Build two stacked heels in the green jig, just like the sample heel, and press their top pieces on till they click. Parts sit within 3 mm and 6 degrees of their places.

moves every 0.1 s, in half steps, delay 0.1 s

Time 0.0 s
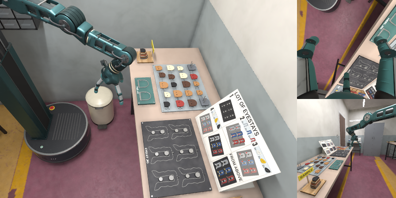C553 R474697408500600500600500507148t500416653i573542653m427542653e433618432

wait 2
R503500494498504498500
R508502485495510493500
R511504475491518491500
R514504463489524489500
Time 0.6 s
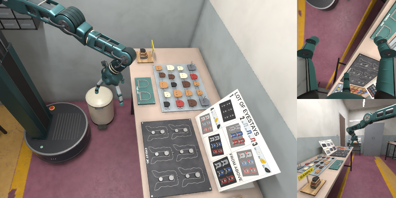C553 R475697405504600497600496501148t500416653i573542653m427542653e433619431

R516506454486532484500
R517504444484540480500
R516502433483546478500e481522478
R513500427481552476500e479536475
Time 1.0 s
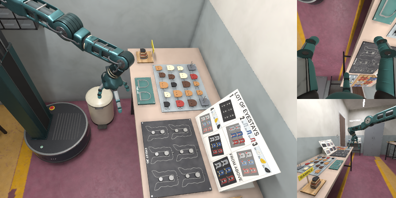C553 R479698393514598483595482475148t500416653i573542653m427542653e430625427

R506496420479560473500e477544475
R498492415479566471500e471546472
R488490412481570472500e465546474
R476488413484576470500
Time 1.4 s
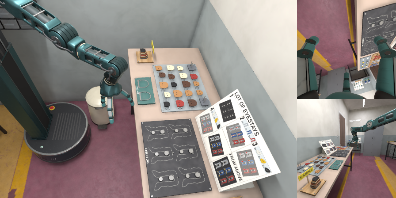C553 R479696376519590462570460441148t500416653i573542653m427542653e424634421

R464484415486580468500
R453482422490582469500
R442482431494584469500
R433482441498586468500
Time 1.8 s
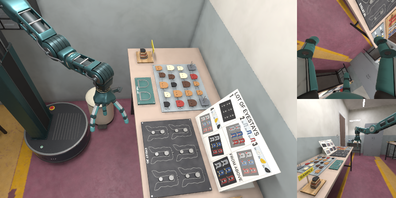C553 R470693359511584446516445418148t500416653i573542653m427542653e415644416

R427484455500584468500
R423484467504584466500
R424486481508580467500
R424486493512576467500
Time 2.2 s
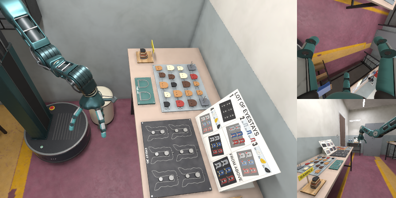C553 R455689351498584446455451425148t500416653i573542653m427542653e404656413

R429488504516572468500
R434488512518568468500
R441488519520562470500
R447486526520554470500
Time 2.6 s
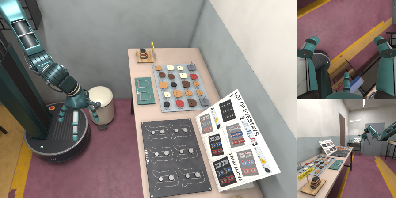C553 R441687353495591459416475453148t500416653i573542653m427542653e394664413

R454486531519548472500
R460486533519544474500
R466488532519538476500
R472488531517532480500
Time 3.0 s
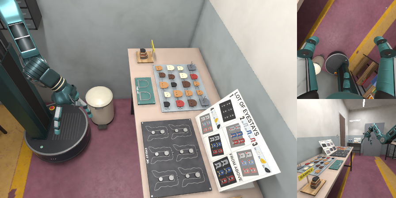C553 R432684360503596473402497480148t500416653i573542653m427542653e386671414

R479490528514526484500
R485490522512520485500
R488492517509514489500
R492494513507508493500
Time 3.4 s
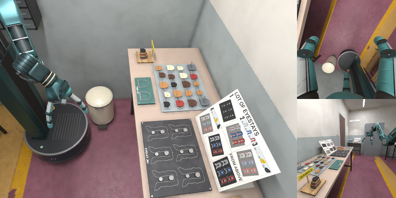C553 R429682365510598480401509495148t500416653i573542653m427542653e382674416

R495498507504504497500
hold
hold
hold
B500500497
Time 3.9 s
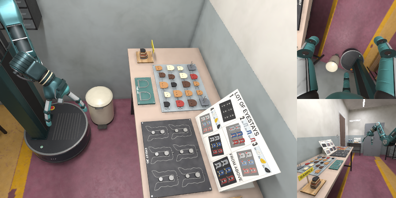C553 R428682366511598482401511497148t500416653i573542653m427542653e381674416

B500500490
B500500480
B500500470
R498500498500502500500 B500500461
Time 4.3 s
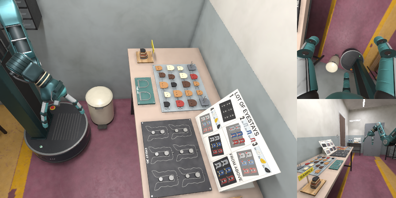C553 R423682362510598482401511502148t500416653i573542653m427542653e379674414

B500500453
B500500446
R498500500 B500500439
B500500432
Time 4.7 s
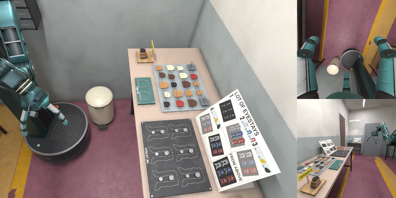C553 R407682349507598480402511518148t500416653i573542653m427542653e371674408

B500500426
B500500422
R498500500 B500500419
B500500416
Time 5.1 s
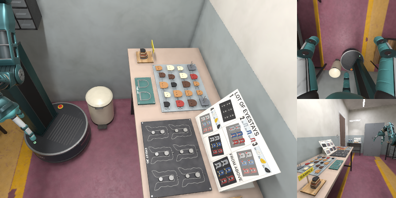C553 R381682336503598479408511539148t500416653i573542653m427542653e358674401

B500500413
B500500412
B500500413
B500500414
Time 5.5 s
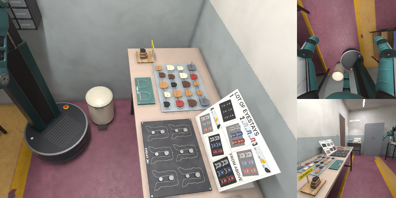C553 R348682328497598479421511560148t500416653i573542653m427542653e342674397

B499500417
B499500419
B500500425
B500500429
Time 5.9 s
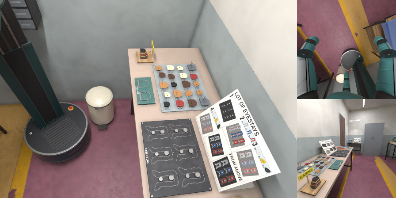C553 R316682329493598480437511577148t500416653i573542653m427542653e327674397

B500500435
B500500442
R502500500 B500500450
B500500457
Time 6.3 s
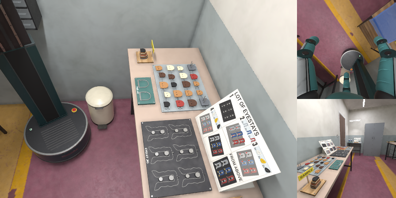C553 R294682334489598482451511586148t500416653i573542653m427542653e316674399

B500500466
R502498500 B500500475
B500500485
R504500498
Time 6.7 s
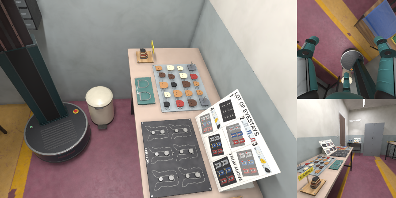C553 R284682337488598483458511590148t500416653i573542653m427542653e311674401

R502500498 B504500503
B510500513
B518500523
R505502495 B526501532
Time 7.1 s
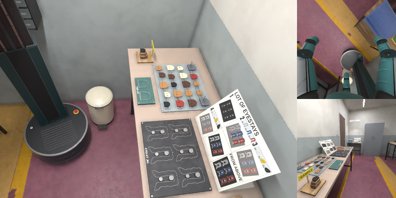C553 R289682333489598482455511589148t500416653i573542653m427542653e315674397

R507502493502498500500 B533501540
B540502548
B546502555
B552503562
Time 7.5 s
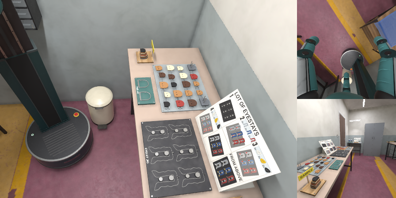C553 R316682314491598481443510582148t500416653i573542653m427542653e332674381

R504500500 B556503568
B561504574
B565505579
B569505583
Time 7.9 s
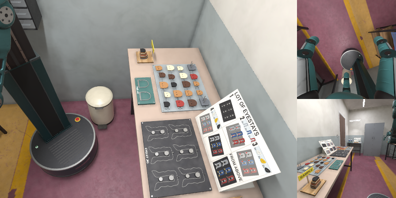C553 R361682293495598480427510568148t500416653i573542653m427542653e363674362

R506500501 B570505583
B572506585
B572506587
B572506586
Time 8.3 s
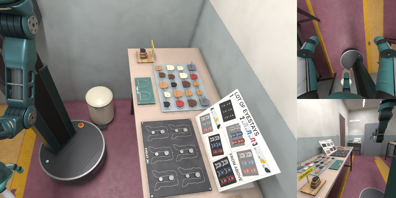C553 R419682281500598480413510548148t500416653i573542653m427542653e403674348

B570506583
B569506582
B566505577
B563505573
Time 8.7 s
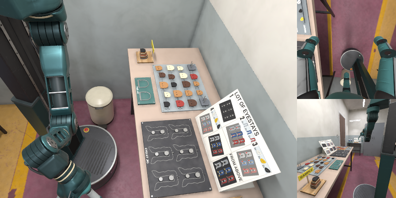C553 R476682283505598480404510526148t500416653i573542653m427542653e445674345

R498498502 B558504568
B552504562
B547503555
B541503548
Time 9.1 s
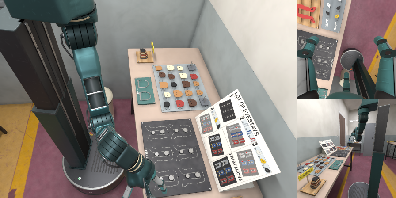C553 R519682294508598482401510508148t500416653i573542653m427542653e477674349

R494498501 B534502539
B527502531
R494498499 B520501522
B512501513
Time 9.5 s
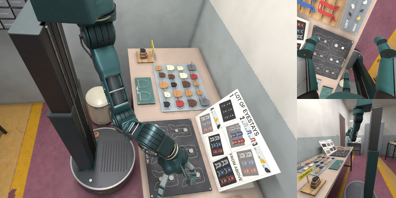C553 R541682303510598482401510498148t500416653i573542653m427542653e494674353

R494498497
hold
hold
hold
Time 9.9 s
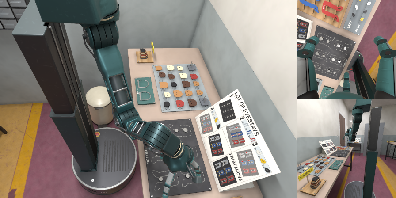C553 R542682303511598482401510498148t500416653i573542653m427542653e495674353

hold
hold
hold
R498500500
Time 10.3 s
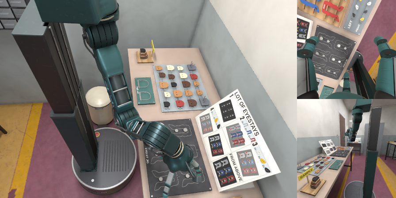C553 R542682303510598482401510497148t500416653i573542653m427542653e495674353

hold
hold
B500500500
B500500502
